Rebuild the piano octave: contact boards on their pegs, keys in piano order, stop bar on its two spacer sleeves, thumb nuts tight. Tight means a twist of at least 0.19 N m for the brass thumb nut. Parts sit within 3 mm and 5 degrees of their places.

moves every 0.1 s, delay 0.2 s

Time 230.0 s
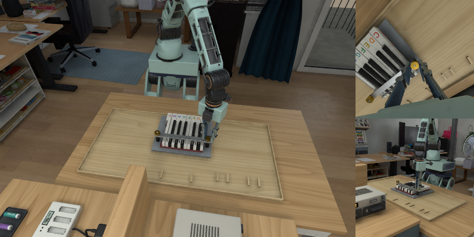C543 R537676411501600500577500436025e510549472

R500500500500554501500
R501500500500555500500e520502507
R501500500500556500500
R501500500501556501500
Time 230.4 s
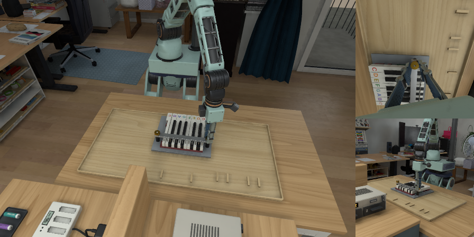C543 R537676411501600500505500400025e517549475

R501500500501555501500
R501500500500555500500
R500500500500556500500
R500500500500556500500e520506506
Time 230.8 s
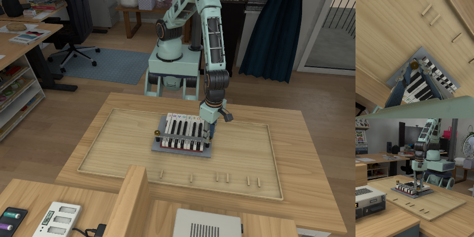C543 R537676411500600500422501437025e527551478

R500500500500556500500
R500500500500555500500
R500500500500556500500
R500500500500556501500
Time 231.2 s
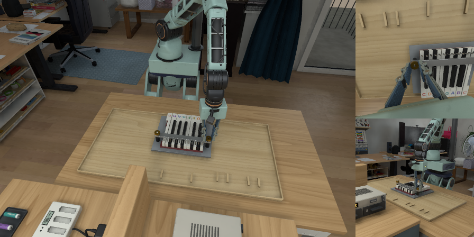C543 R537676411501600500401501516025e535553481

R500500500501556501500e519510505
R500500500501555500500
R500500500500555501500
R500500500500556501500e520513506
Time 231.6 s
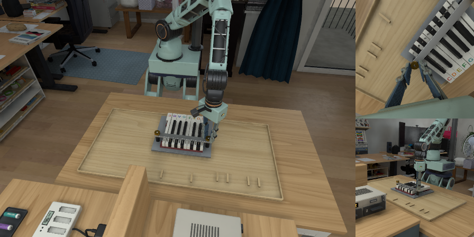C543 R537676411501600500437500578025e540556483

R500500500501556501500
R500500500501555501500
R500500500501555501500
R500500500501556500500e516515505
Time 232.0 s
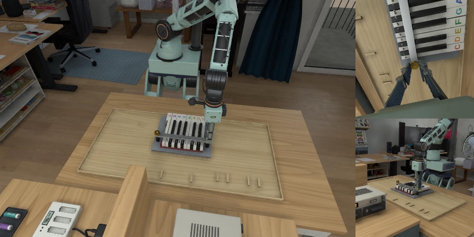C543 R537677411501600500526500597025e549562486

R500500501501556500500
R500500501501555501500
R500500501501556501500
R500500501501556500500
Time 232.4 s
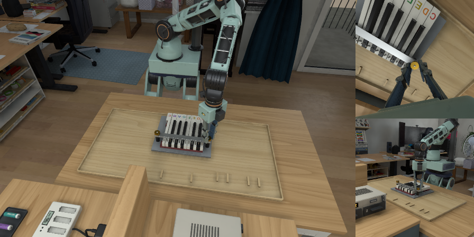C543 R537677411501600500589499545025e555568488

R501500501500552500500e512514504
R501500501500533500500
hold
hold
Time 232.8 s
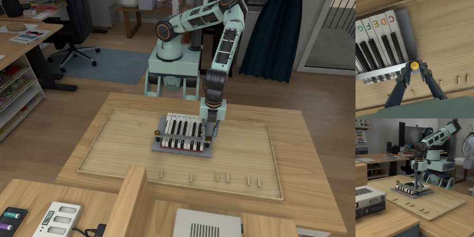C543 R537677411501600500597499477025e560573489

hold
R501500501500477500510
R501500501500453500507
R500500500500444500500e489487496
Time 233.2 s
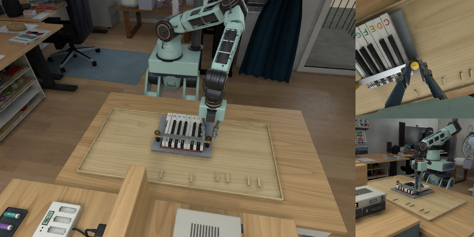C543 R537677411501600500598499480025e560573489

R499499499500444500500
R499500500500444500500
R500500500500444500500e487487497
R500500500500444499500
